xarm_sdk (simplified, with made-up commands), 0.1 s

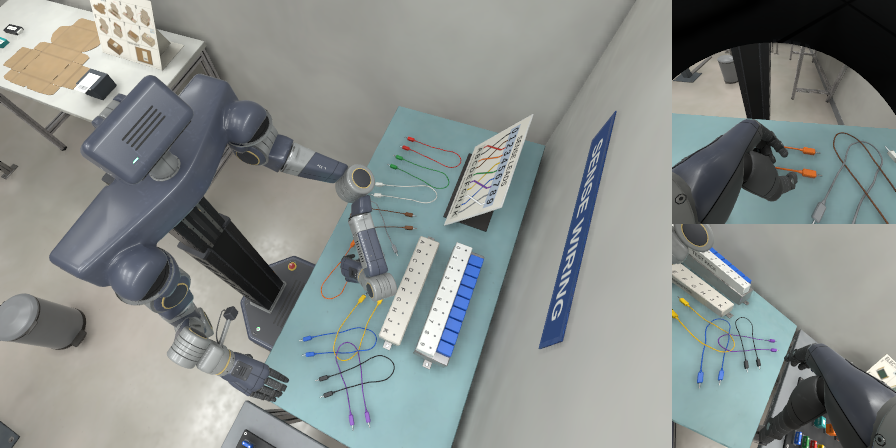R 321 -283 234, 0 0 -100, 100 0 0, 96, tips 15 -12 123, 21 106 124, 4 106 125, -13 107 122, -28 104 102. L 381 150 73, -7 63 -77, 94 29 15, 14, tips 15 -27 124, 15 -67 125, 6 -44 75, -10 -40 66, -21 -39 60. Base. Camera 623 -216 1222, -28 35 -89, 89 43 -12
right.set_servo_cartesian([321.5, -282.7, 234.1, -179.9, -0.1, 90.0])
right.set_gripper_position(850)
right.move_thumb(14.9, -12.0, 123.1)
right.move_index(21.1, 105.6, 124.2)
right.move_middle(3.9, 106.3, 125.3)
right.move_ring(-12.6, 106.7, 121.6)
right.move_little(-28.2, 104.3, 102.2)
left.set_servo_cartesian([380.6, 150.0, 73.3, 168.9, -38.3, 114.1])
left.set_gripper_position(124)
left.move_thumb(15.1, -26.5, 124.2)
left.move_index(15.4, -67.3, 125.4)
left.move_middle(6.4, -43.7, 74.5)
left.move_ring(-9.9, -40.0, 66.2)
left.move_little(-21.4, -38.8, 59.5)
base.move(0.0, 0.0, 0.0)

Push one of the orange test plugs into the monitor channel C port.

right.set_servo_cartesian([321.4, -282.4, 234.1, -179.9, -0.1, 90.0])
left.set_servo_cartesian([375.2, 155.0, 63.9, 172.8, -39.5, 102.7])
left.move_thumb(14.7, -26.3, 125.0)
left.move_index(15.0, -66.8, 125.6)
left.move_middle(6.3, -43.5, 75.0)
left.move_ring(-10.2, -40.1, 66.6)
left.move_little(-21.0, -38.8, 60.2)
